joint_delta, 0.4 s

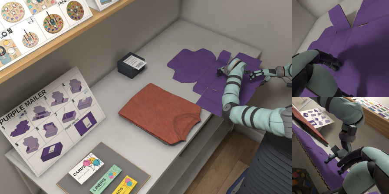R joints -9 17 4 127 82 -60 -30, 394 -182 42, 45 40 -80, 59 53 60, 55, tips 15 2 104, 17 70 105, 3 71 105. L joints 61 8 -51 75 47 -81 62, 537 -98 14, 1 0 -100, -89 46 -1, 69, tips 12 1 105, 18 -81 106, 3 -81 105. Torso joints 240. Base. Camera -23 1058 1140, 49 -48 -72, -70 -71 0

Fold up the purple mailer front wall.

R680548466481379331803483t495511500i500500500m500500500 L496498494486497515492503t501503500m501499501 B500500500
